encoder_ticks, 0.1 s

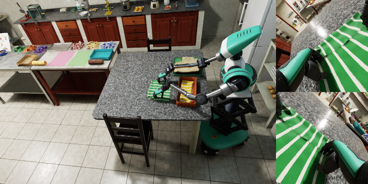R joints 57 14 -38 64 21 -66 25, 689 -128 800, 0 0 -100, 100 4 -1, 40, tips 16 19 124, 21 74 125, 4 75 125, -13 75 122, -28 77 110. L joints 61 14 -47 62 25 -64 32, 690 99 802, 0 0 -100, -100 5 0, 42, tips 15 -18 125, 21 -75 125, 4 -75 125, -13 -75 122, -27 -77 110. Torso joints 225. Base. Camera 431 1391 2109, 26 -69 -68, -96 -23 -13
2693,2205,1621,2776,2287,1302,2334,40,16,19,124,21,74,125,4,75,125,-13,75,122,-28,77,110,2745,2211,1510,2759,2331,1322,2410,42,15,-18,125,21,-75,125,4,-75,125,-13,-75,122,-27,-77,110,225,0,0,2048

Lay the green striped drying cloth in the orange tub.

2691,2203,1620,2767,2285,1311,2333,40,15,19,124,21,74,125,4,74,125,-13,74,122,-28,76,110,2742,2208,1508,2748,2328,1333,2409,41,15,-19,125,21,-75,125,4,-75,125,-13,-75,122,-27,-77,110,225,0,0,2048
